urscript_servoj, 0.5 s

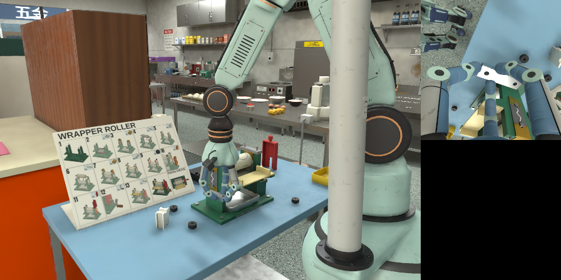R joints -32 13 136 -7 27 37, 277 172 140, 0 -1 -100, 100 2 0, 24, tips 0 -24 145, 15 7 146, -17 9 146. Torso joints 310. Base. Camera -286 672 501, 74 -61 -27, -64 -77 0
servoj([-0.5535, 0.2325, 2.3719, -0.1287, 0.4720, 0.6506])
rq_move(212)
set_thumb([0.000, -0.024, 0.145])
set_index([0.015, 0.007, 0.146])
set_middle([-0.017, 0.009, 0.146])
set_torso([0.310])
set_base([0.000, 0.000, 0.0000])

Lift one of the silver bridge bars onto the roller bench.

servoj([-0.5479, 0.5414, 2.3849, -0.3474, 0.1516, 0.8744])
rq_move(238)
set_thumb([0.000, -0.016, 0.142])
set_index([-0.007, 0.001, 0.134])
set_middle([0.005, 0.003, 0.134])
